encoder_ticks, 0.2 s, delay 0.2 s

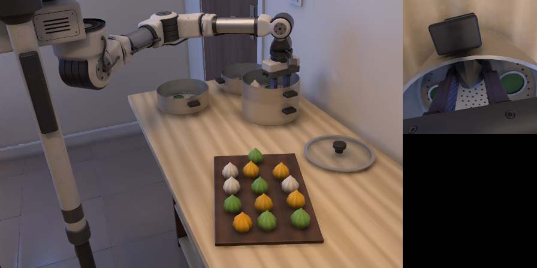R joints -41 91 89 84 89 90 46, 823 -14 91, 1 -1 -100, -100 -1 -1, 32. Torso joints 662. Base. Camera 94 -1033 644, 35 80 -48, 90 -43 -6
1583,3084,3065,3006,3061,3074,2570,32,662,0,0,2048

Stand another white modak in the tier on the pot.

1583,3082,3067,3005,3063,3072,2570,52,662,0,0,2048
